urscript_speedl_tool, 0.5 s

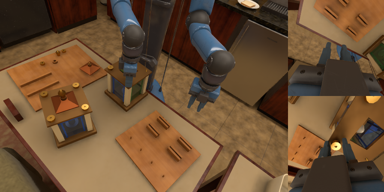R 9 569 543, 0 100 0, 0 0 100, 34. L 276 545 417, 0 100 0, -93 0 37, 28. Base. Camera 765, 10 77 63, 99 -13 0

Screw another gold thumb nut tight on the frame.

speedl(in_tool([0.000, 0.000, -0.001, 0.00, -0.01, -2.12]), a=5) # right
rq_move(163) # right
speedl(in_tool([0.000, 0.000, 0.000, 0.00, 0.00, 0.00]), a=5) # left
rq_move(179) # left
set_base([0.000, 0.000, 0.000])
